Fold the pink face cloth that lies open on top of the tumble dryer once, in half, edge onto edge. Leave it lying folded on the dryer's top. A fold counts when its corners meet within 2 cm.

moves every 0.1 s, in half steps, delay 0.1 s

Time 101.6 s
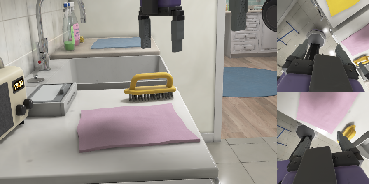C516 R512533460500600500430500571094e587445441 L546514372500600500430500571094e627470353

hold
R503506510
R508516525500498500491
R516532545500494500500
R519548563500492500485
R523564575500492500500
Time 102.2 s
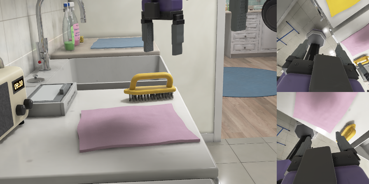C516 R514537466500600500428500569072e586445443 L546514372500600500430500571094e627470353

R523578577500490500490e452498527
R523590570500488500500e437506519
R520598561502488499500e423516509
R515598548502490501500e419518516
R510592533502490501500e425520527
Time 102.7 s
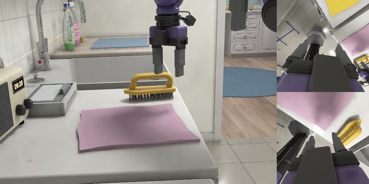C516 R519556481501600499422501563060e574445449 L546514372500600500430500571094e627470353

R506576519e440516531
R505556509500496500500e455514524
R501532502
hold
hold
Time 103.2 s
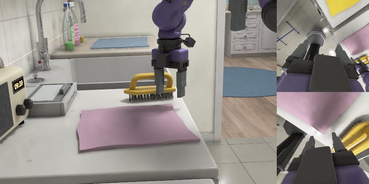C516 R520570485500600500420501560060e561448455 L546514372500600500430500571094e627470353

R500500500
hold
hold
R502504501
R503512503
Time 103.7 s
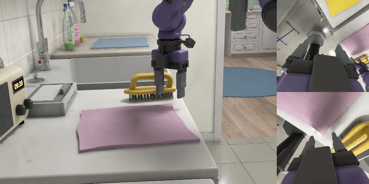C516 R519571485500600500420500560060e560448455 L546514372500600500430500571094e627470353

R504524505
R504532505
R503532503
R501528502
R500520500
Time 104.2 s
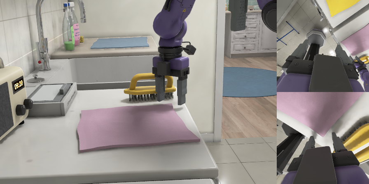C516 R520577486500600500420501560060e556450458 L546514372500600500430500571094e627470353

R500512500500500500460
R502506499500500500460
R499502498501500502460
R499500496501500502470
hold
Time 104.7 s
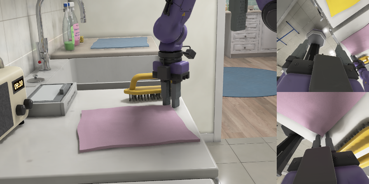C516 R520579486500600500420500560006e553451460 L546514372500600500430500571094e627470353

R499500496
hold
R498500499
hold
hold
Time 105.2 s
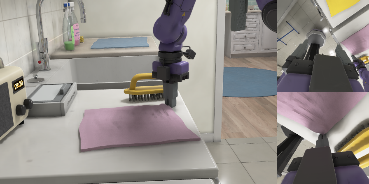C516 R520579485500600500420500560002e554451460 L546514372500600500430500571094e627470353

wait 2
Re503496518
Re505492538
Re507490552
Re507490552
Re507492550
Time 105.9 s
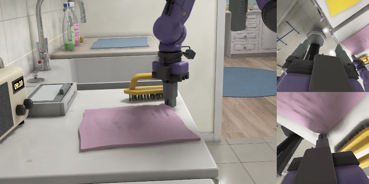C516 R520579485500600500420500560002e554450465 L546514372500600500430500571094e627470353

R499496498502500499500e510494541
R500484494510496497500e516492497
R499466490517492495500e525488444
R497444482529488493500
R494428473539484490500
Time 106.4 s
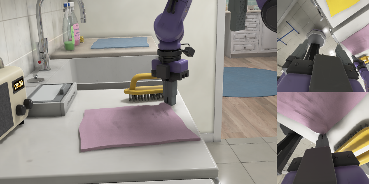C516 R519576484501600505419498558002e558448468 L546514372500600500430500571094e627470353

R492418459548482485500
R488418445551480482500
R480428429553480482500e553540377
R476442415554480479500e527542410
R473460406554482477500e495542441
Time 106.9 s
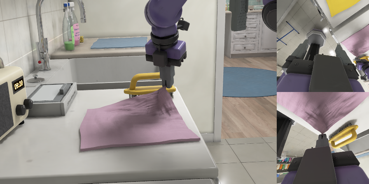C516 R517559474508591540411489543002e571451436 L546514372500600500430500571094e627470353

R474476399551482476500e467544460
R475496397549484475500e442554467
R477514398549486475500e428570463
R482536405548488473500e427598451
R487554416546488473500e429616451
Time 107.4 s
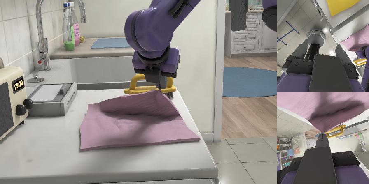C516 R511554451515565575404492526002e564463425 L546514372500600500430500571094e627470353

R493570437533492479500e442610461
R496572459519496488500
R500562479507498496500
R502546491
R501526496
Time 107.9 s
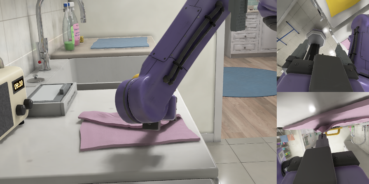C516 R509568438518542589402500520002e553485416 L546514372500600500430500571094e627470353

hold
hold
hold
hold
R500500500500500500524
R499500496
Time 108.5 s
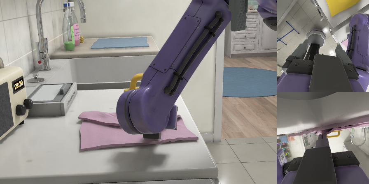C516 R509571437518542589402500519002e552488415 L546514372500600500430500571094e627470353

R498500486
R497500476
R493500462
R492500454
R491500450
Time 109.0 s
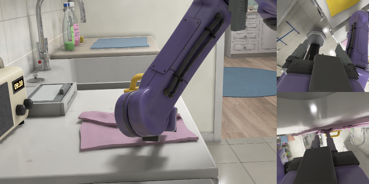C516 R509571433518542589402500519026e552490415 L546514372500600500430500571094e627470353

R489498451
R490486459495502506500
R489474470489506512500
R483462486475514528500
R476458503462522541504
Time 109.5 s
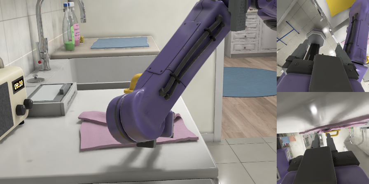C516 R506569423517545588402497521026e552494413 L546514372500600500430500571094e627470353

R460456520452530550500
R446458535451534551510
R430464551451538546500
R420474562452540542508
R414484568454538535500
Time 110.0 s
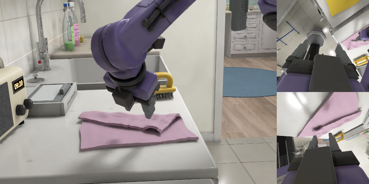C516 R496560428513577563415475547039e554473423 L546514372500600500430500571094e627470353

R413494570457538530504
R413502572459536525500
R413510572461536522500
R413518572460536520500
R416526569459538517500
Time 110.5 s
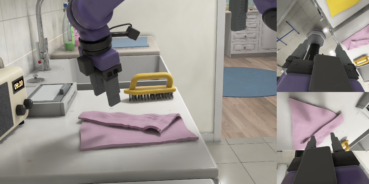C516 R477558444507595530441480578051e545465441 L546514372500600500430500571094e627470353

R426532560462538514500
R437534548466532510500
R456532534477520507500
R471526521
R486516508
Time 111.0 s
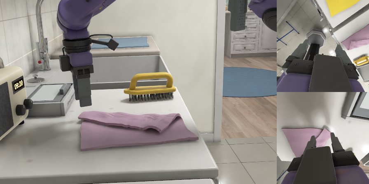C516 R461565457501600501465499594051e534470460 L546514372500600500430500571094e627470353

hold
R500500500
hold
hold
R498508499500498500500
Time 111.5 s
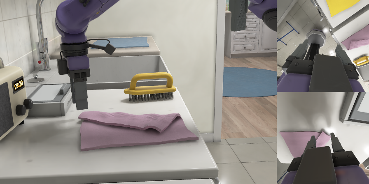C516 R459568459500600500466500594051e532472461 L546514372500600500430500571094e627470353

R495520497500494500500
R495532497500490500500
R498538499500488500500
R498534499
R498528501
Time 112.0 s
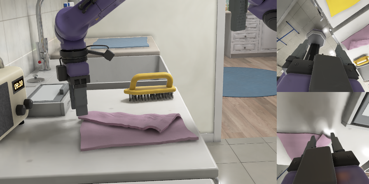C516 R458572458500600500461500592051e530475461 L546514372500600500430500571094e627470353

R499518498500498500500
R502512499500498500460
R502504499501500502460
R502500501501500502460
R502498501
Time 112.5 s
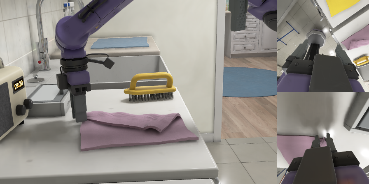C516 R458577458500600500459500591012e529478461 L546514372500600500430500571094e627470353

R504498501
R504500501
hold
R502500501
hold
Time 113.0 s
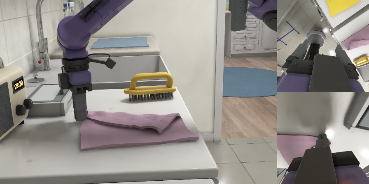C516 R459577459500600500459500591003e530477461 L546514372500600500430500571094e627470353

hold
R503480495500496500500
R504460486500492500500
R508432477500488500500
R512416469499484498500
R513406459500482500500
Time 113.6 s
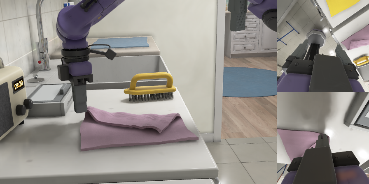C516 R459569456499600500454500589003e532473461 L546514372500600500430500571094e627470353

R516406449500480500500
R521414437500480500500
R524426426499480498500
R523460411499480498500
R518494402499478498500e508506452
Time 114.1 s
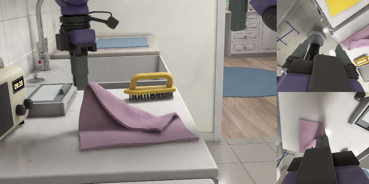C516 R464549442500600500441500581003e540463458 L546514372500600500430500571094e627470353

R513536404500478500500e496524447
R507562412500480500500
R504580424500480500500
R504588436500480500500
R504588453498480501500
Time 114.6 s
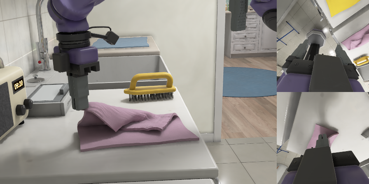C516 R466560422501600501428500570002e539469448 L546514372500600500430500571094e627470353

R503582468498484501500
R502566479498486501500
R500548487
R500526494501494502500
hold
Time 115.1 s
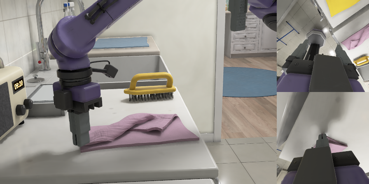C516 R466576415501600500421501562002e534479443 L546514372500600500430500571094e627470353

hold
hold
hold
R500498500500500500532
R500496500
R500494500
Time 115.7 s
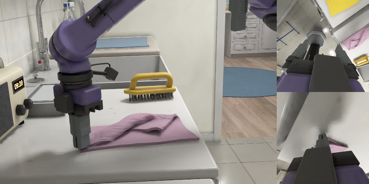C516 R466576415500600500421500561007e534479442 L546514372500600500430500571094e627470353

R502490499
R502478499500490500500
R506466498500478500500
R522458504500458500500
R544454514500442500509
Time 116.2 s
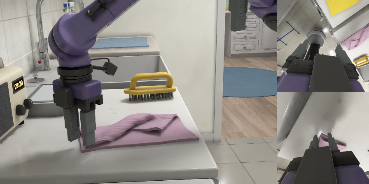C516 R467573415500600500417500556034e535477443 L546514372500600500430500571094e627470353

R570458525500434500500
R590464533500436500507
R602476540499442498500
R605486541499446498500
R605498543501450498500
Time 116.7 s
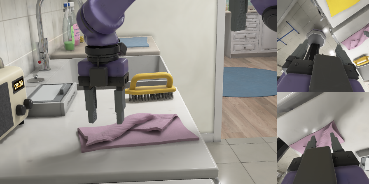C516 R482564421499600500401499512050e544461452 L546514372500600500430500571094e627470353

R605508541502452499500
R595514538502454499500
R581516532500458500503
R559518522499470498500
R540516515501484498500
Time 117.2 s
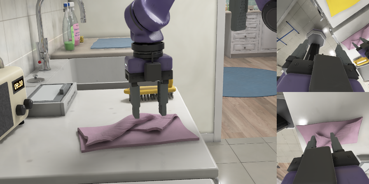C516 R505565429499600500403499474051e554451463 L546514372500600500430500571094e627470353

R521512508
hold
R502500499500500500500
R500500500
hold
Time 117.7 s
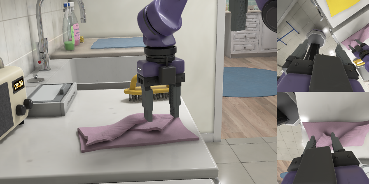C516 R510567431500600500406500467053e555450464 L546514372500600500430500571094e627470353

hold
hold
R499508498
R501518496
R501530496
R501536496
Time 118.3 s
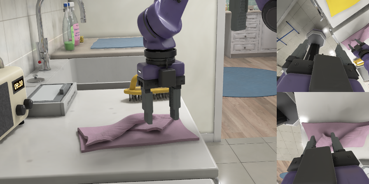C516 R510570431500600500406500467053e554450464 L546514372500600500430500571094e627470353

R499534498
R499526498
R502518499
R502510499500500500460
R501504502500500500460
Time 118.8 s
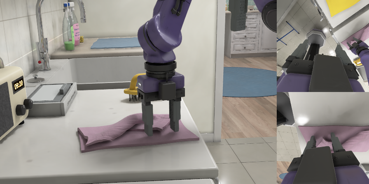C516 R510576430500600500406500467052e550454461 L546514372500600500430500571094e627470353

R499500502500500500461
R499500502
R499500504
hold
R499500504
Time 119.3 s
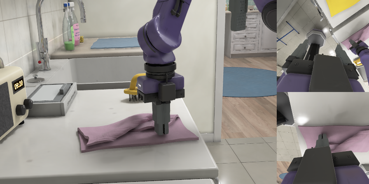C516 R510576431500600500406500467003e550454461 L546514372500600500430500571094e627470353

hold
hold
hold
R504484499500492500500
R509468495500484500500
R519450492500472500500
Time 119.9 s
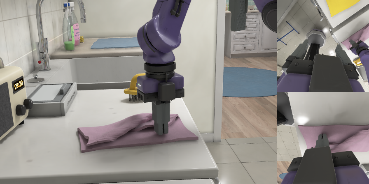C516 R510576431500600500406500466003e550454461 L546514372500600500430500571094e627470353

R531442486500466500500e541470525
R549446481500462500500
R561462475500460500500
R567494473500458500500
R563526473499458498500
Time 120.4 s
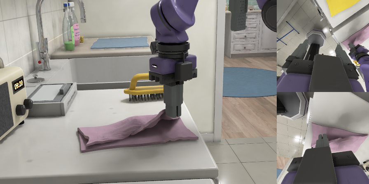C516 R518565428500600500418500443003e559447467 L546514372500600500430500571094e627470353

R550548479499460498500
R533556486499466498500
R520548492500474500500
R515536493500480500500
R508520498
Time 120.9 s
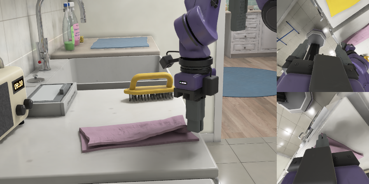C516 R528574423500600500438500422003e556449462 L546514372500600500430500571094e627470353

R504508499
hold
hold
hold
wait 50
R500498500500500500531
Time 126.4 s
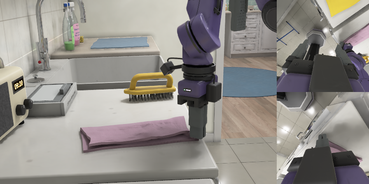C516 R529576423500600500441500419003e555450460 L546514372500600500430500571094e627470353

R500496500
R500494500
R500490500
R502476501
R506460500
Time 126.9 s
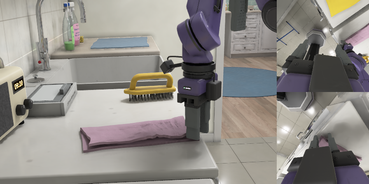C516 R529575423500600500441500419034e555450461 L546514372500600500430500571094e627470353

R512440505
R517430507
R512448507e519490561
R507474504e481510562
Re453528565
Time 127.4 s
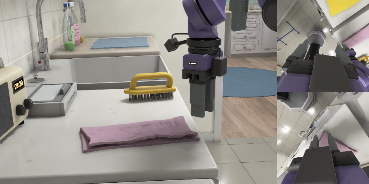C516 R532563424500600500441500419034e562445471 L547514372500600500430500571094e627470353

Re446536564
Re444546565
Re444554565
Re444560565
Re446568562
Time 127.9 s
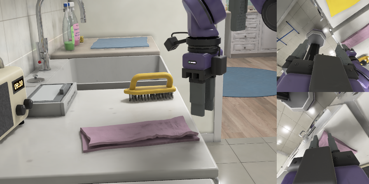C516 R532562424500600500441500419034e551454486 L546514372500600500430500571094e627470353

R500502500500498500500e449576559 L500500500
Re452582554
Re454588549
Re459590544
Re465592536
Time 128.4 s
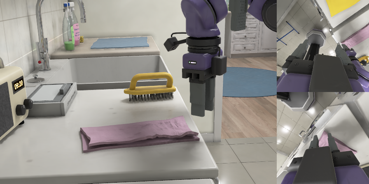C516 R532562424500600500442500418034e539472500 L546514372500600500430500571094e627470353

Re471588530
Re476584524
Re482572516
R500500500e486562510
R500500500500500500536e490556507
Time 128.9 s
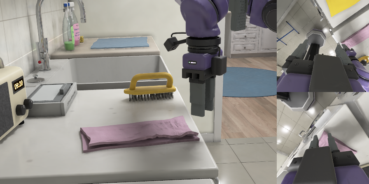C516 R532563424500600500442500419034e533491507 L546514372500600500430500571094e627470353

R508480506e498544513
R522452518500500500540
R536432531500500500528
R547432538
R549446537
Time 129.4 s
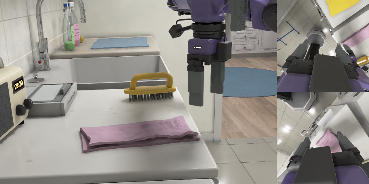C516 R536554428500600500442500419094e533501511 L546514372500600500430500571094e627470353

R543464533
R530480522
R516492512
hold
hold
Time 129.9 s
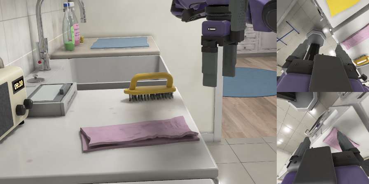C516 R543547433500600500442500419094e536507516 L546514372500600500430500571094e627470353

hold
hold
hold
hold
hold
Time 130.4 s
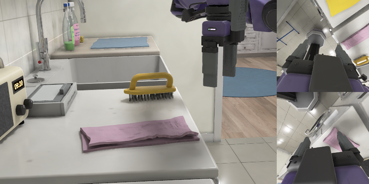C516 R543548434500600500442500419094e536506516 L546514372500600500430500571094e627470353

hold
hold
hold
hold
hold
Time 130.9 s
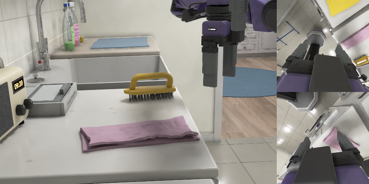C516 R543548433500600500442500419094e536506516 L546514372500600500430500571094e627470353

done
